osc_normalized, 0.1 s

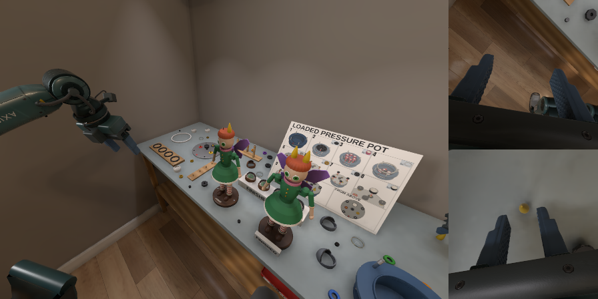R 525 -629 800, 44 -25 -86, -51 -86 -1, 32. L 439 419 1029, 32 -1 -95, 0 -100 1, 67. Base. Camera 116 20 1287, 82 19 -54, 22 -97 0

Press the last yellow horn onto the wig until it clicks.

[0.025, -0.015, -0.043, 0.000, 0.000, 0.000, 0.41, 0.000, 0.000, 0.000, 0.000, 0.000, 0.000, -0.22, 0.000, 0.000, 0.000]
